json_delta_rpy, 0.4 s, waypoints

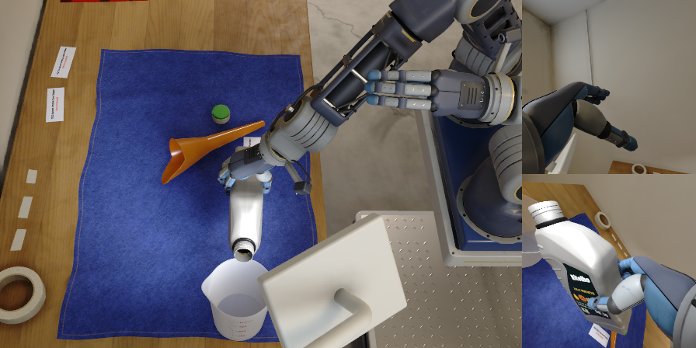R 690 122 221, -7 -6 -100, 100 -1 -7, 53, tips 15 9 105, 18 76 107, 4 75 105, -10 75 102. L 524 217 631, 83 -40 -39, -56 -53 -64, 81, tips 13 11 103, 18 -88 105, 4 -90 105, -11 -90 102. Camera 732 769 1250, -5 -55 -83, -100 2 5

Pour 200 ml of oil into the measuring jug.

{"right": {"position": {"x": 0.0, "y": 0.3, "z": 2.1}, "rotation": {"roll": 0.1, "pitch": -0.1, "yaw": 0.0}, "grip": 0.48, "thumb": {"thumb_x": 2.9, "thumb_y": 49.8, "thumb_z": -22.0}, "index": {"index_x": -0.3, "index_y": -27.3, "index_z": -2.3}, "middle": {"middle_x": 0.5, "middle_y": -20.5, "middle_z": -4.0}, "ring": {"ring_x": 0.6, "ring_y": -7.8, "ring_z": -0.4}}, "left": {"thumb": {"thumb_x": -0.1, "thumb_y": 0.4, "thumb_z": 0.1}, "index": {"index_x": 0.0, "index_y": -0.7, "index_z": 0.0}, "middle": {"middle_x": -0.2, "middle_y": -0.6, "middle_z": -0.1}, "ring": {"ring_x": 0.0, "ring_y": 0.6, "ring_z": 0.1}}}
